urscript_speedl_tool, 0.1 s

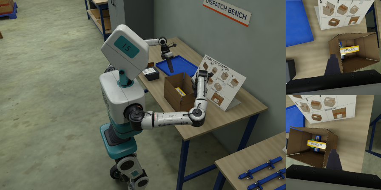R 339 1003 1193, 2 93 37, 38 34 -86, 0. L 203 1002 1509, 30 93 -24, 38 -34 -86, 0. Base. Camera 2074, -2 64 77, 100 3 0

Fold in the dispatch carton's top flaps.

speedl(in_tool([-0.007, -0.059, 0.052, -0.01, 0.02, 0.04]), a=5) # right
rq_move(253) # right
speedl(in_tool([-0.010, 0.060, 0.053, 0.00, 0.00, 0.00]), a=5) # left
rq_move(255) # left
set_base([0.000, 0.000, 0.00])
